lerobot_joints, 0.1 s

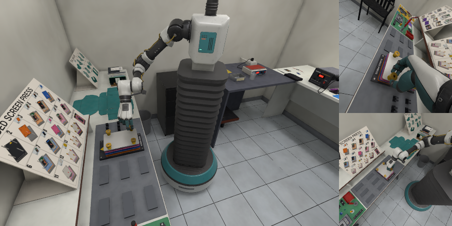R joints -14 46 111 46 -54 -2, 395 -379 94, 0 0 -100, 96 29 0, 17, tips 15 30 124, 24 63 125, 5 61 125, -11 42 56, -22 42 51. Torso joints 445. Base. Camera 1037 -66 702, -79 -11 -60, -16 99 3
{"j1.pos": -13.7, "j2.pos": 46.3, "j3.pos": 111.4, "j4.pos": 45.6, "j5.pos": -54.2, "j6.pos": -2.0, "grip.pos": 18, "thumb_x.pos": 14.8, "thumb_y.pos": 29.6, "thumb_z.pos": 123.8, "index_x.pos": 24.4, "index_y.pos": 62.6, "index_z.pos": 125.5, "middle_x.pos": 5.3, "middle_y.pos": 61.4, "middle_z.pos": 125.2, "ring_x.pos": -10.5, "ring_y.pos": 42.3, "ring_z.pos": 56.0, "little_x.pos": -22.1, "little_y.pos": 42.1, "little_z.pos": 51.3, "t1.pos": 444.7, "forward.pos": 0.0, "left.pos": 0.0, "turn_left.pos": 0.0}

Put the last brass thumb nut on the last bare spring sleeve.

{"j1.pos": -14.4, "j2.pos": 42.1, "j3.pos": 112.9, "j4.pos": 34.1, "j5.pos": -56.2, "j6.pos": 10.5, "grip.pos": 3, "thumb_x.pos": 16.5, "thumb_y.pos": 48.9, "thumb_z.pos": 117.1, "index_x.pos": 21.7, "index_y.pos": 51.6, "index_z.pos": 122.3, "middle_x.pos": 5.3, "middle_y.pos": 52.8, "middle_z.pos": 121.8, "ring_x.pos": -10.7, "ring_y.pos": 42.6, "ring_z.pos": 55.7, "little_x.pos": -21.4, "little_y.pos": 41.3, "little_z.pos": 51.9, "t1.pos": 444.7, "forward.pos": 0.1, "left.pos": 0.2, "turn_left.pos": 0.0}
